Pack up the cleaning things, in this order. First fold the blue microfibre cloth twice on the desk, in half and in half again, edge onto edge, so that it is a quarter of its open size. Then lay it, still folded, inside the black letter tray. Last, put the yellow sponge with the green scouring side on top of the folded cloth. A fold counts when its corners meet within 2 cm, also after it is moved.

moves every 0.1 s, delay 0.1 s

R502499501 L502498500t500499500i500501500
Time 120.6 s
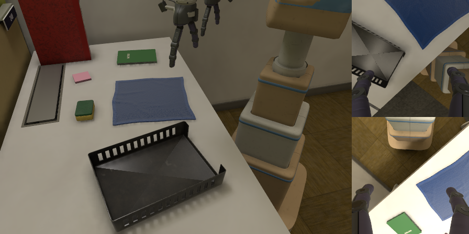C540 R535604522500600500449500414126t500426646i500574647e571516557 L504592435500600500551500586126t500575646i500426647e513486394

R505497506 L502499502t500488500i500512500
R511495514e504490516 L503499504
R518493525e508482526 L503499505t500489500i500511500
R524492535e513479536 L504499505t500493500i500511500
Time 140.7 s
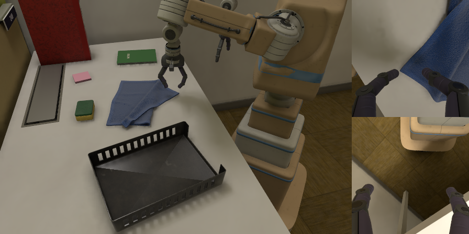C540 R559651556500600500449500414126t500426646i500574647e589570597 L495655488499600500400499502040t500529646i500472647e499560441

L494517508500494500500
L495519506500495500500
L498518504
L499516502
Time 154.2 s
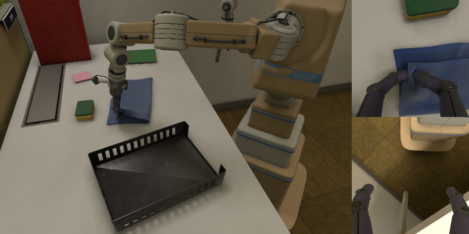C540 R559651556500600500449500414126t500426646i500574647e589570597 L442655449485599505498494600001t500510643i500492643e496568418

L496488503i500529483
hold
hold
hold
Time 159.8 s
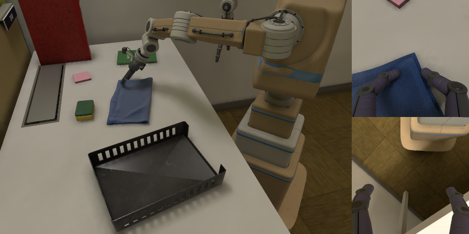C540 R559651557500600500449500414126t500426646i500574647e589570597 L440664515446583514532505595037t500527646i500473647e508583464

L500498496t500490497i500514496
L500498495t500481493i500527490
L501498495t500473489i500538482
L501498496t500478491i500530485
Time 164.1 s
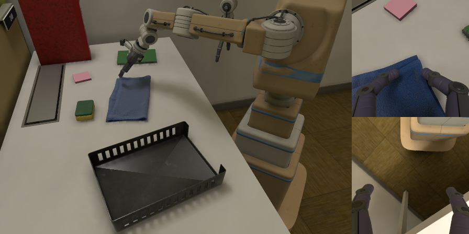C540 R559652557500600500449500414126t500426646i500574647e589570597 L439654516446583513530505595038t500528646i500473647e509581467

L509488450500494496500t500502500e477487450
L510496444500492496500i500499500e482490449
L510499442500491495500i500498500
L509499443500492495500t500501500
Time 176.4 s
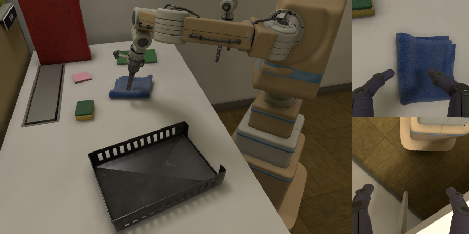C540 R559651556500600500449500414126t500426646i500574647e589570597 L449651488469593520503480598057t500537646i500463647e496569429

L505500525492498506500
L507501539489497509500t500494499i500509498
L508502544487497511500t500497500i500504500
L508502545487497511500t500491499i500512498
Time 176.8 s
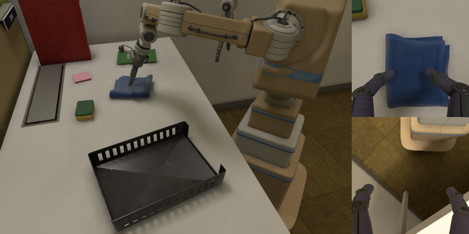C540 R559651556500600500449500414126t500426646i500574647e589570597 L451651499460591508502492600050t500534646i500467646e498569443

L507504539488497510500t500500501i500499500
L506501530491498508500t500501500i500498500
L505499517496499505500i500495501
Le511514513
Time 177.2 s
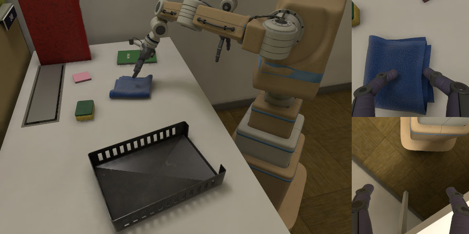C540 R559652557500600500449500414126t500426646i500574647e589570596 L453653514450586493498507600046t500532646i500469646e514576473

hold
Le499511498
R501499499
L502499496e497508496
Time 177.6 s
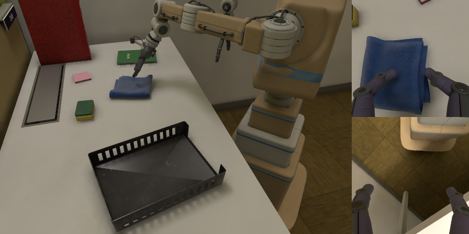C540 R559652557500600500449500414126t500426646i500574647e589570597 L453652514449586494498506600049t500533646i500468647e516579475

Le496509494
hold
Le495509493
Le494511491
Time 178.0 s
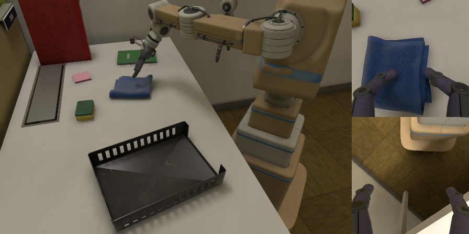C540 R559652557500600500449500414126t500426646i500574647e589570597 L453653514449586493498507600049t500533646i500468647e514582473

Le494514490
Le496515491
L502506503498499502500
L503516509496499504500
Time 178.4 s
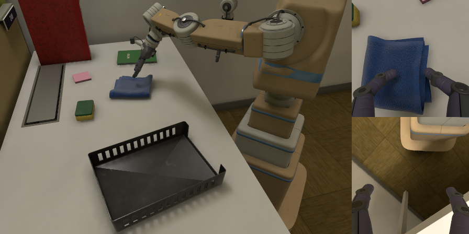C540 R559651557500600500449500414126t500426646i500574647e589570597 L453653514449586493498507600049t500533646i500468647e511587468

L504522509
L502522503499500502500
L501515499
hold
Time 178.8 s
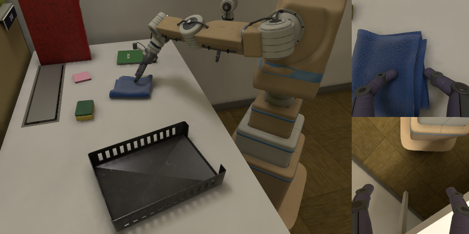C540 R559652557500600500449500414126t500426646i500574647e589570597 L453662517446584489497511599049t500533646i500468647e516591473

L502499498
L502498496t500498500i500502500
L502498494t500496499i500506499
L502499494t500486497i500521495
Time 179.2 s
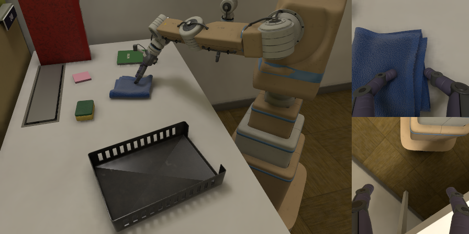C540 R559652557500600500449500414126t500426646i500574647e589570597 L453663516446583489497511599047t500532646i500468647e516592473

L502499494t500476493i500534488
L502498494t500473490i500537483
L502498495t500479492i500527487
L502498494t500487496i500517493
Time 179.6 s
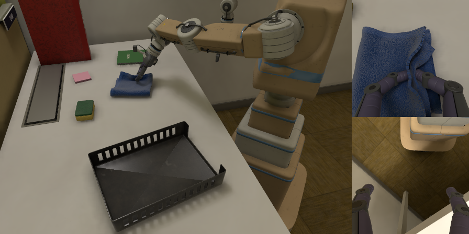C540 R559652557500600500449500414126t500426646i500574647e589570597 L453663515446583490497510599003t500513641i500492640e515593471

L502498494t500487496
L502498494i500518493
L502498496t500489497i500514495
Lt500493498i500509497
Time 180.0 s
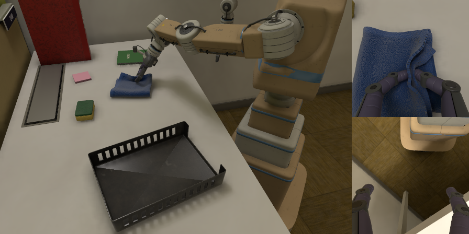C540 R559652557500600500449500414126t500426646i500574647e589570597 L453663513446583490497510599003t500512643i500492642e513594469

Lt500495499i500505499
Lt500496499i500504499
Lt500492498i500510497
Lt500491497i500511496
Lt500483492i500522489
Lt500477488i500530482
L500492495
L499484491t500477488
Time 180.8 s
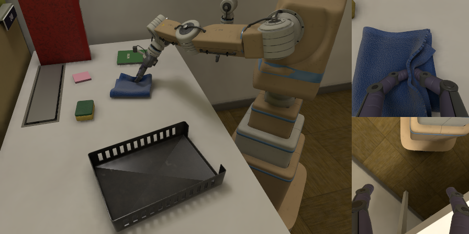C540 R559652557500600500449500414126t500426646i500574647e589570597 L453663513446583490497510599003t500511644i500492644e513594469

L496477489i500530481
L494476489
L491477490
L490481492
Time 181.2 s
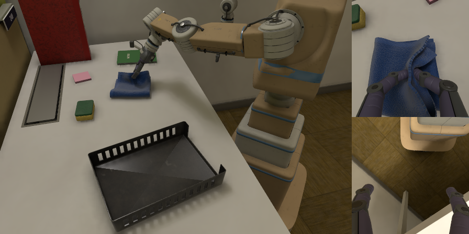C540 R559652557500600500449500414126t500426646i500574647e589570597 L451654509446583490497510599002t500511644i500492644e510591466

L492487494
hold
hold
hold
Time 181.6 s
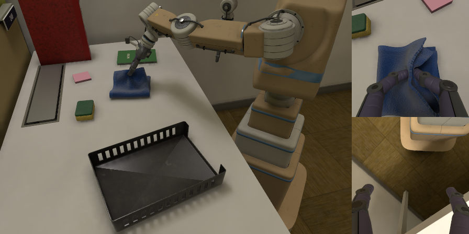C540 R559652557500600500449500414126t500426646i500574647e589570597 L447650508446584490497510599002t500511644i500492644e509587465

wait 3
L502498498
hold
hold
L504490499506500501500
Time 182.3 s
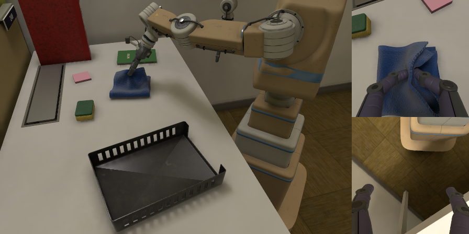C540 R559652557500600500449500414126t500426646i500574647e589570597 L447650508446583490497510599002t500511644i500492644e509587465

L505482499510500501500
L504485498509500500500
hold
hold
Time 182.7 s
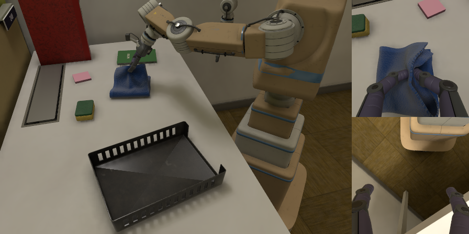C540 R559651556500600500449500414126t500426646i500574647e589570597 L448646508445584499497500600002t500511645i500492644e505588459

hold
hold
L502498499
hold
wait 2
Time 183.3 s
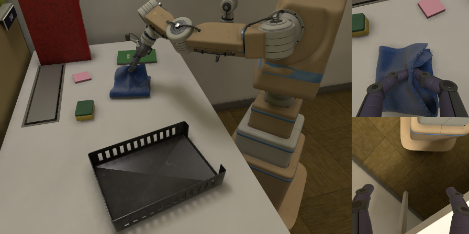C540 R559652557500600500449500414126t500426646i500574647e589570597 L448646508446584498497500600002t500511645i500492644e505588459

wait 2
L502507504500500501500
L502516510500500502500
L502522512500500504500e508515508
L502523512500500505500e508518506
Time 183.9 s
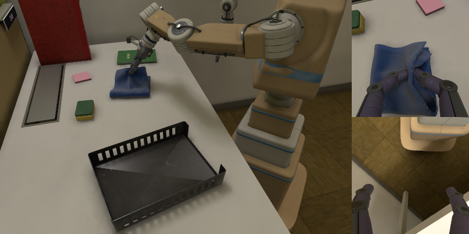C540 R559652557500600500449500414126t500426646i500574647e589570597 L448650511444583498497500600002t500511645i500492644e506590460

L502524510500500506500
L502520507500500507500i500530482
L502512503t500486492i500520489
Lt500502499i500500499
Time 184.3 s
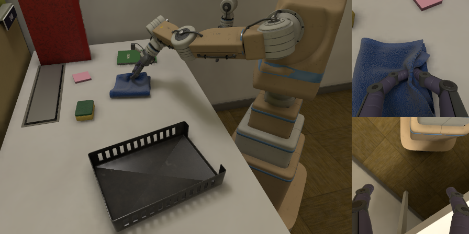C540 R559652557500600500449500414126t500426646i500574647e589570597 L449660515438578497497501600002t500511645i500492644e509596462

L501499499501500501500t500514501i500484502
Lt500515501i500481503
Lt500514502i500481503
Lt500505501i500492502
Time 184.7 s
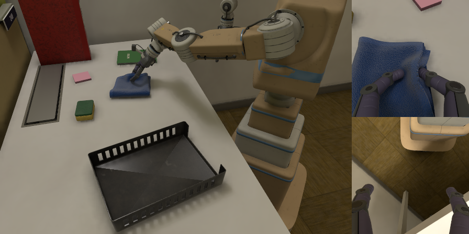C540 R559652557500600500449500414126t500426646i500574647e589570597 L449660515437578498497500600030t500524645i500478646e509597462

Li500498500
L501498500500501499500i500501500
L500498506502505497500t500499500
L499497513505510494500i500501500
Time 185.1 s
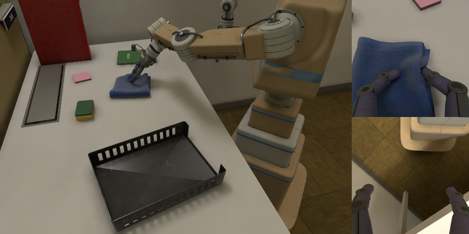C540 R559652557500600500449500414126t500426646i500574647e589570597 L448660516438578499498500600037t500527646i500473647e509597462

L498497516506513492500
L497496517507514491500
L498493514506512492500
L499487510505509495500t500502500i500498500
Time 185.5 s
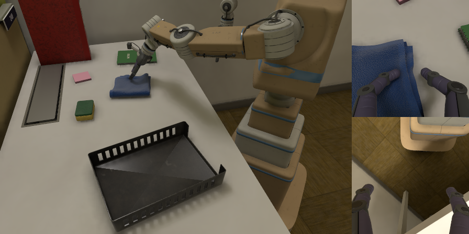C540 R559652557500600500449500414126t500426646i500574647e589570597 L447660523449584515515491598036t500527646i500474647e508594462

L501476502503505497500
L502468491t500504500i500496500
L503470475501499496500
L504480460502496493500t500505500i500495500
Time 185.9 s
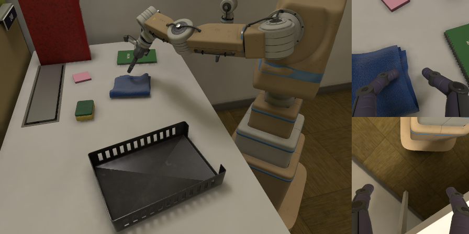C540 R559652557500600500449500414126t500426646i500574647e589570597 L447650523453586521521487597042t500530646i500471647e506590460

L505488449502494492500
L505493445501494492500t500505500i500495500
L505496446501494492500t500503500e489497460
L505499450501495492500t500504500i500496500e490488460
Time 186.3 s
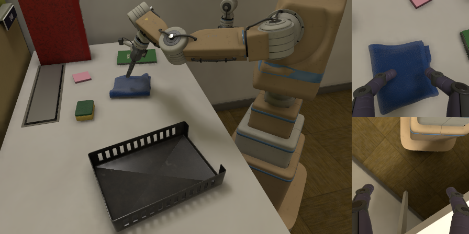C540 R559652556500600500449500414126t500426646i500574647e589570597 L448646503460589521512483598052t500535646i500466647e500590444

L504507461501495492500t500502500e494490470
L503514476501495492500e498495485
L503511489
L502503496
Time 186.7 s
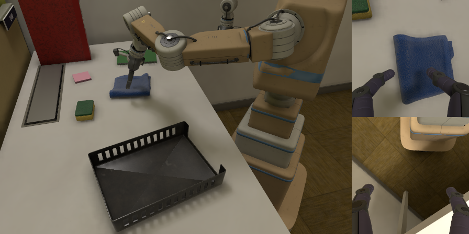C540 R559651556500600500449500414126t500426646i500574647e589570597 L449650490468593520503480598057t500537646i500464647e497587431

hold
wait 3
L502498501
L502498502
hold
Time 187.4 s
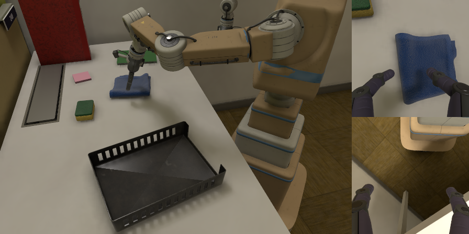C540 R559651556500600500449500414126t500426646i500574647e589570597 L449650489469593520503480598057t500537646i500463647e496587430

L501499500
hold
L502499501t500499500i500501500
L502499511498501502500
L501500523497502505500e501491526
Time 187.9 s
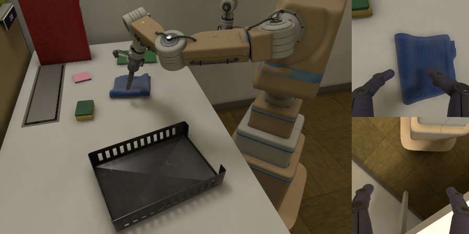C540 R559651556500600500449500414126t500426646i500574647e589570597 L449651490469593520503480598057t500537646i500464647e497587430

L500500536495503508500t500494499i500508499e505490540
L499501544494504510500t500497500i500503500
L500503551493504510500t500491499i500512498
L500507549493504510500t500499500i500500501
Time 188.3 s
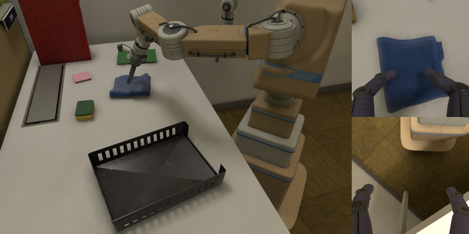C540 R559651556500600500449500414126t500426646i500574647e589570596 L448651503461591515509487599048t500533646i500468646e499584445

L500514536495503508500t500501500i500499500
L501522521497502506500
L501525508
L501521501500500502500i500499500
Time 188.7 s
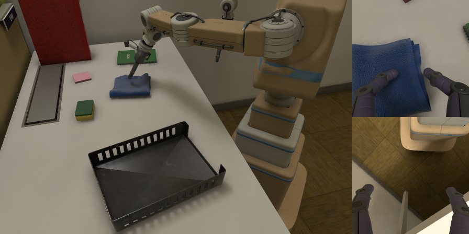C540 R559652557500600500449500414126t500426646i500574647e589570596 L448658519452587510514496599046t500532646i500469646e509585465

L501512498500500501500
L502504498
L502500497
L502500495
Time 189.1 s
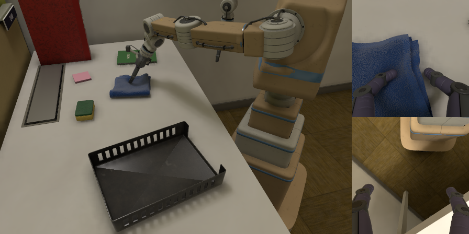C540 R559651557500600500449500414126t500426646i500574647e589570597 L448663519451587510514497599047t500532646i500469646e511589468

L502500493t500493499i500510499
L502500493t500495500i500503501
L502500494t500496500i500503501
L502500494t500496499i500506499
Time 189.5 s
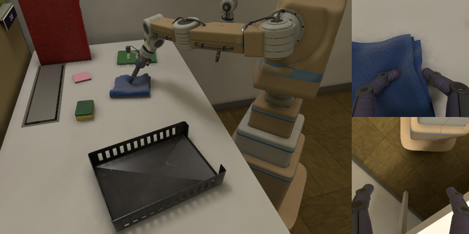C540 R559652557500600500449500414126t500426646i500574647e589570597 L447663518451586510514497599037t500528645i500474646e509589465

L502500494t500485495i500521493
L501500493t500475491i500534485
L502499494t500476490i500533484
L502498495t500482493i500524489
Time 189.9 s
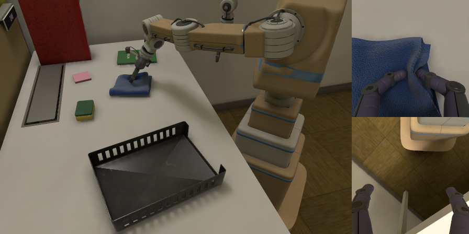C540 R559652557500600500449500414126t500426646i500574647e589570597 L447664516451587510514497599006t500514641i500491640e508589463

L502498496t500484494i500521490
Lt500486495i500519491
Lt500488496i500515494
Li500516493
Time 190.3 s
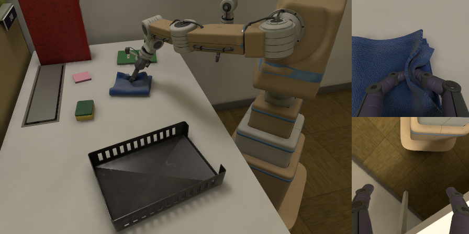C540 R559652557500600500449500414126t500426646i500574647e589570597 L447663515451587510514497599004t500513643i500492642e507589461

Lt500482492i500524487
Lt500480490i500526485
Lt500480490i500527484
L501497498t500480490
L502487495499496501500i500528484
L503476490498492502500
L504465485498488504500t500480490
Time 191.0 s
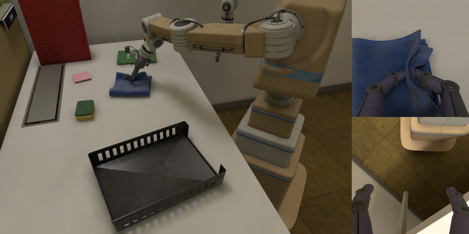C540 R559652557500600500449500414126t500426646i500574647e589570597 L447660514450586508511497599003t500512643i500492643e507588461

L504460479498487503500t500479489
L504460470498491500500
L503464464499496497500i500529483e487476476
L502476471e490477480
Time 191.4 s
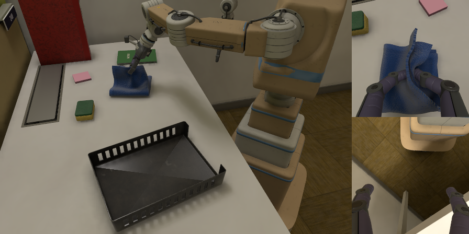C540 R559652557500600500449500414126t500426646i500574647e589570597 L448646505447585499497500600003t500512644i500492643e504582458

L502489485499499498500
hold
L502499500500500499500
hold
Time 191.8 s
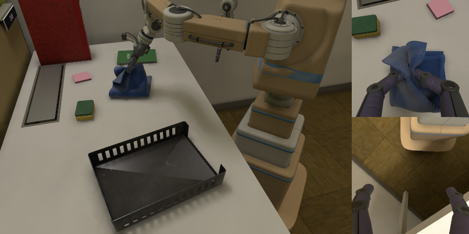C540 R559651557500600500449500414126t500426646i500574647e589570597 L448641499449586498497500600003t500512644i500492643e501575452

hold
hold
hold
hold
L502499498
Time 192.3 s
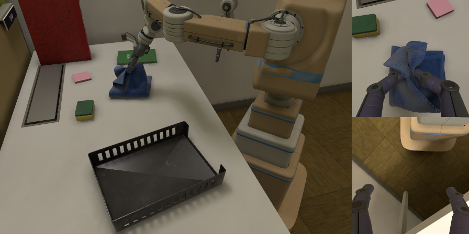C540 R559651556500600500449500414126t500426646i500574647e589570597 L448642499450586498497500600003t500512644i500492643e501576452

hold
hold
hold
L502492478500500497500e494487481
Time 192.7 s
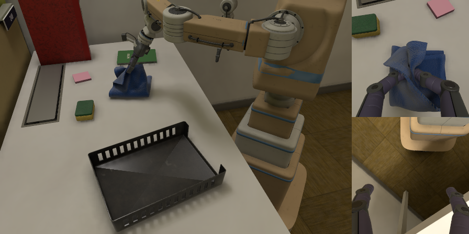C540 R559651556500600500449500414126t500426646i500574647e589570597 L448642499450586498497500600003t500512644i500492643e501576451

Re500501500 L503488456500500495500e489477460
Re501501500 L503492443500500493500e489477448
L504504444500500493500e494485452
L503511448500499493500e498487456
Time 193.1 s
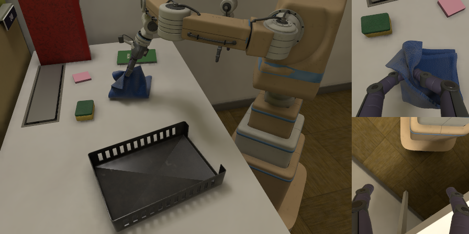C540 R559652556500600500449500414126t500426646i500574647e589570597 L449640486454589499497500600003t500512644i500492643e497569438

L504517454500499494500e500493464
L503520460500500495500e500501470
L503523464500500495500
L502526469500500496500
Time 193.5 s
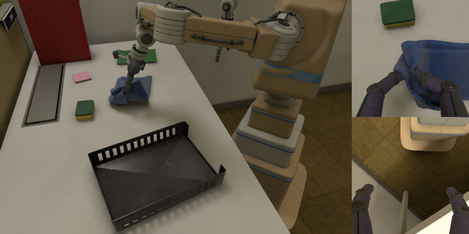C540 R559651556500600500449500414126t500426646i500574647e589570597 L449646466461592499497500600003t500512644i500492643e496566421

L502525475500500497500
L502524480500500498500
L502521483500500498500
L502513490t500487494i500519490
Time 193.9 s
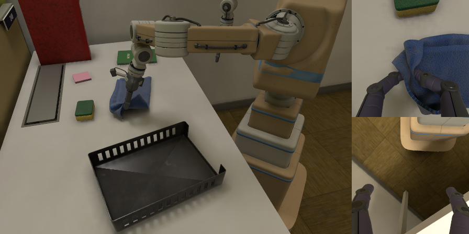C540 R559652556500600500449500414126t500426646i500574647e589570597 L449657455466594499497500600003t500512644i500492643e497571413

L502503496t500502500i500499500
Lt500513502i500484503
Lt500515502i500481503
Lt500514502i500482503
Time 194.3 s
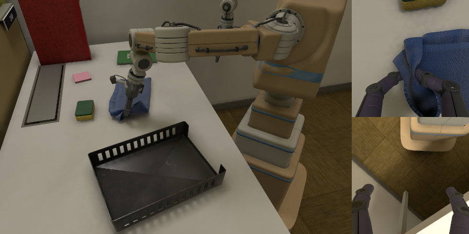C540 R559651556500600500449500414126t500426646i500574647e589570597 L450661452467594498497501600011t500516644i500488644e497573411

Lt500505501i500492501
Li500498500
L502498499t500498500i500501500
L502498490
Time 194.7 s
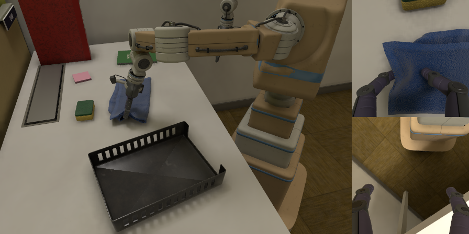C540 R559651556500600500449500414126t500426646i500574647e589570597 L450661452467594499497500600038t500528646i500473647e497573411

L502497479501500499500
L502492473
L503485476500500499500
L501473488499501499500
